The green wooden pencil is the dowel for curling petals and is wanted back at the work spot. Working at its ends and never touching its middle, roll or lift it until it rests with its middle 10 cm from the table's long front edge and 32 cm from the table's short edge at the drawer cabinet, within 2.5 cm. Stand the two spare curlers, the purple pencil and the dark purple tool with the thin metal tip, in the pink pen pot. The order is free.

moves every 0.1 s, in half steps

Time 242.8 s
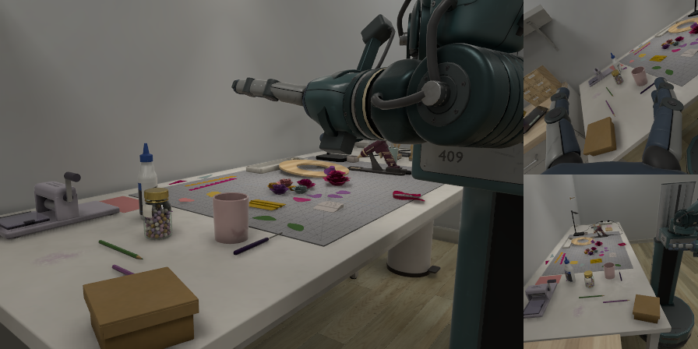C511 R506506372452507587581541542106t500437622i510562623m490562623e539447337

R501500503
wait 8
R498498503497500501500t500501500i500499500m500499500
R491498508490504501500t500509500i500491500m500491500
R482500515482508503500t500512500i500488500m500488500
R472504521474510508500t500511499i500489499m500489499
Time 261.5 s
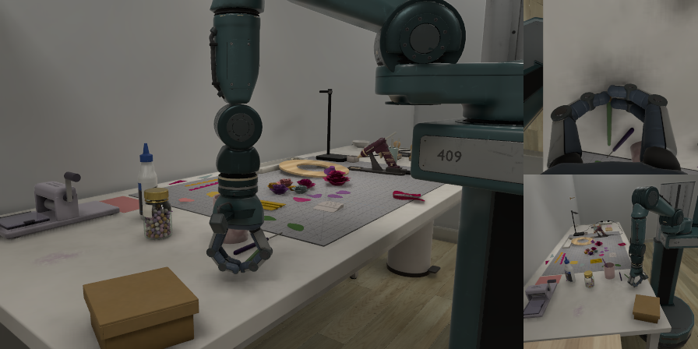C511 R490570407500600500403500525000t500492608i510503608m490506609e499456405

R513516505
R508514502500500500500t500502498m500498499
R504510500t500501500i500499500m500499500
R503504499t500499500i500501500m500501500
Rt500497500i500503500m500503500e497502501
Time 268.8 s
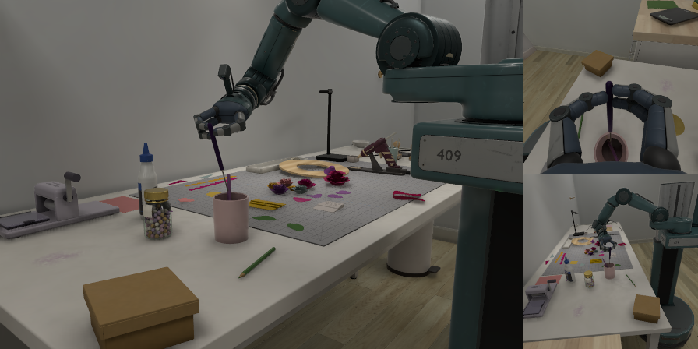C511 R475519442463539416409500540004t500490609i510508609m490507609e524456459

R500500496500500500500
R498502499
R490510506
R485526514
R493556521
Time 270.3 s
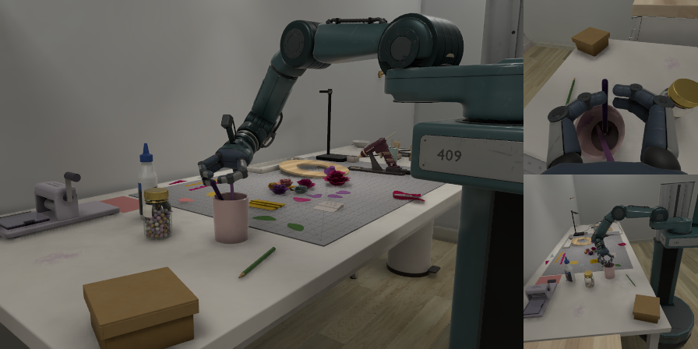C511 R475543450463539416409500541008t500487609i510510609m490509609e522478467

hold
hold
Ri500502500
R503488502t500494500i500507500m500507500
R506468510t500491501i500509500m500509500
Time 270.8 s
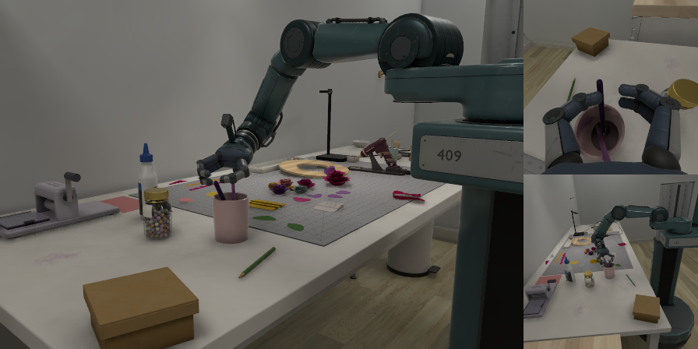C511 R476542450463539416409500540021t500482608i510517609m490517609e522478467

R509450517509500496500i500508500
R511436518521500491500t500496500
R508434514529500486500
R506442510531500486500
R503450506531500486500
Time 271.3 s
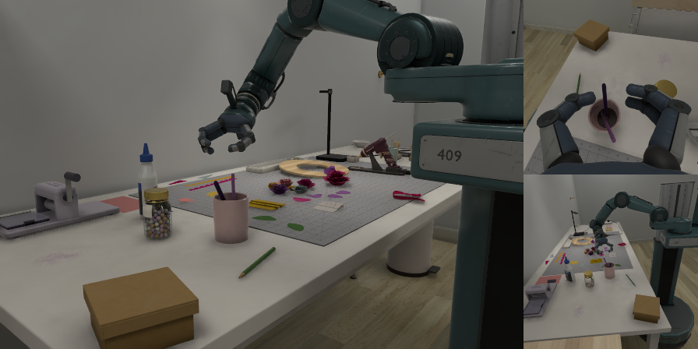C511 R478527455467557425409500541036t500474609i510524609m490524610e526459462

R502452504531500486500
R501456498529498486500
R501464498524498491500
R501476498515500495500e510476483
R501488498e507490495
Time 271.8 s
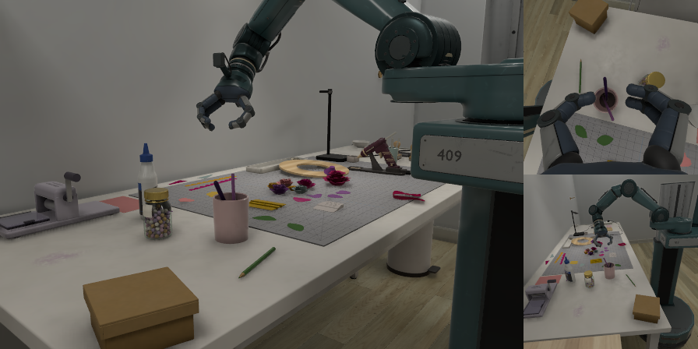C511 R478517456473576440409500541036t500474609i510525609m490524610e528446453

R501496498e502500501
R499500497500500500500
hold
hold
hold
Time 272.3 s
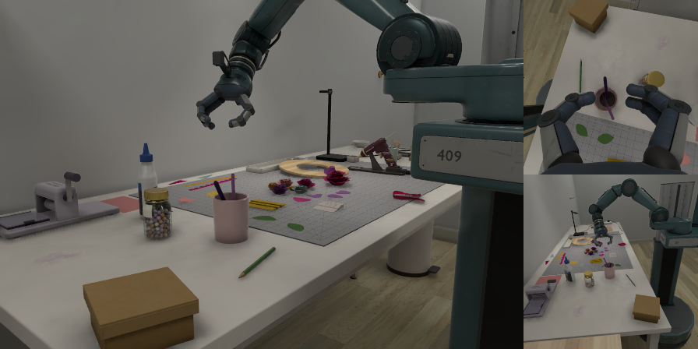C511 R478517456474576441409500541036t500474609i510525609m490524610e528446453

hold
hold
hold
hold
hold
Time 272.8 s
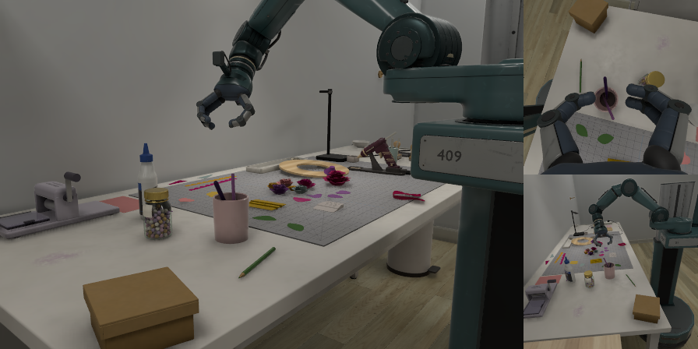C511 R478517456474576441409500541036t500474609i510525609m490524610e528446453

done
